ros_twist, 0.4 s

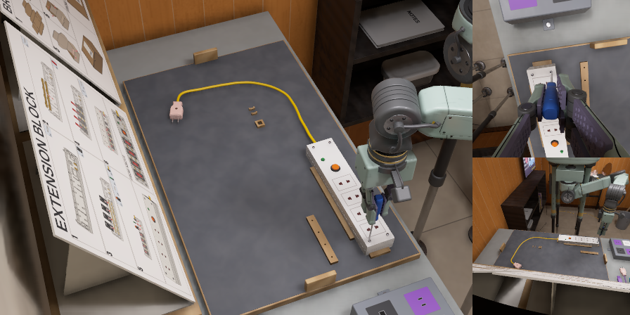R 557 251 156, -1 2 -100, 100 -9 -1, 14. Base. Camera 972 861 1124, -17 -63 -76, -96 28 -2

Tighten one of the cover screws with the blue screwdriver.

twist: {linear: {x: -0.007, y: 0.001, z: -0.003}, angular: {x: 0.01, y: 0.01, z: -0.02}}
gripper: {position: 0.005}
cmd_vel: {linear: {x: 0.000, y: 0.000}, angular: {z: 0.000}}
